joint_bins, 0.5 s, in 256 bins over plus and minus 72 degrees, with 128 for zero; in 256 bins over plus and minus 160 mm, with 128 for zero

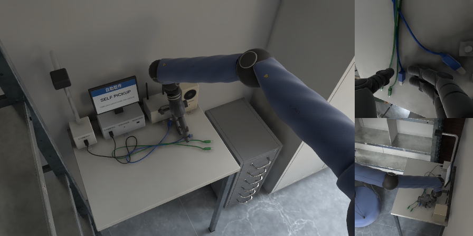R joints 86 11 -130 47 -77 36 138, 862 -220 10, -39 -4 -92, 90 -24 -37, 34, tips 0 -60 177, 15 -5 166, -15 -1 170. Torso joints 871. Base. Camera 166 247 1166, 53 -33 -78, -51 -86 2

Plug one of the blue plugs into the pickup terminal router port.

129 124 124 129 125 126 126 67 128 128 128 128 132 130 128 130 130 128 128 128 128
